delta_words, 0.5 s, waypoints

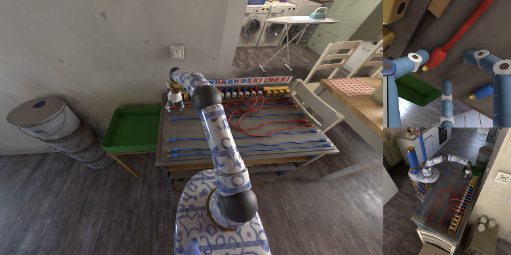R -120 617 629, -16 99 2, 22 5 -97, 55, tips 0 -38 146, 30 17 146, -30 17 147. Base. Head -4 53. Camera 652, 0 80 60, 100 0 0

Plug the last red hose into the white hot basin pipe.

R down 1 near 2 tipnear 2 ccw 5 tipleft 3 close 11t500507501i497498500m504498500
